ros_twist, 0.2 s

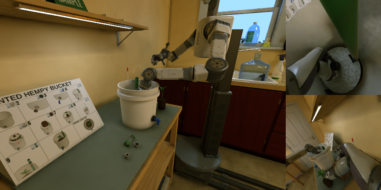R 427 101 323, -18 87 -46, 95 28 16, 55, tips 15 -1 125, 15 94 125, 6 44 74, -10 40 66, -21 39 59. L 530 456 96, -18 -13 -97, -92 -32 21, 18, tips 15 -24 124, 14 -70 126, 7 -45 63, -10 -43 56, -22 -41 51. Base. Camera 419 1206 456, 11 -93 -34, -99 -11 1

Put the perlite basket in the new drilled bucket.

right_twist: {linear: {x: 0.000, y: 0.000, z: 0.000}, angular: {x: 0.00, y: 0.00, z: 0.00}}
right_gripper: {position: 0.055}
right_thumb: {thumb_x: 0.000, thumb_y: 0.000, thumb_z: 0.000}
right_index: {index_x: 0.000, index_y: 0.000, index_z: 0.000}
right_middle: {middle_x: 0.000, middle_y: 0.000, middle_z: 0.000}
right_ring: {ring_x: 0.000, ring_y: 0.000, ring_z: 0.000}
right_little: {little_x: 0.000, little_y: 0.000, little_z: 0.000}
left_twist: {linear: {x: 0.000, y: -0.001, z: -0.039}, angular: {x: 0.00, y: 0.00, z: 0.00}}
left_gripper: {position: 0.003}
left_thumb: {thumb_x: 0.000, thumb_y: 0.000, thumb_z: 0.000}
left_index: {index_x: 0.000, index_y: 0.000, index_z: 0.000}
left_middle: {middle_x: 0.000, middle_y: 0.000, middle_z: 0.000}
left_ring: {ring_x: 0.000, ring_y: 0.000, ring_z: 0.000}
left_little: {little_x: 0.000, little_y: 0.000, little_z: 0.000}
cmd_vel: {linear: {x: 0.000, y: 0.000}, angular: {z: 0.00}}
